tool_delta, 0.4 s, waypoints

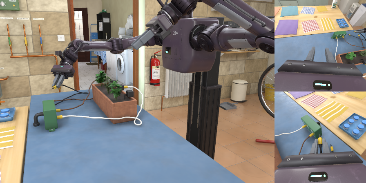R -415 262 1072, -18 63 -75, -97 -1 22, 13. L -3 42 727, -75 65 -13, -17 0 99, 34. Base. Camera 1222, 0 27 96, 100 0 0

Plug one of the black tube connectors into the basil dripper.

R567501445500500500487 L500500500 B500500500
